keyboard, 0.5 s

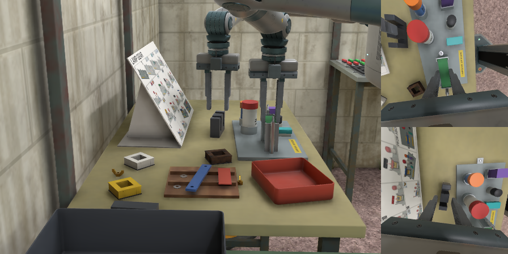R 85 363 1422, 0 100 -1, 97 -1 -23, 45. L 226 358 1265, 0 100 0, 100 0 -4, 29. Base. Camera 454, 0 29 96, 100 0 0

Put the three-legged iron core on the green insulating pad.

L> f12 x4
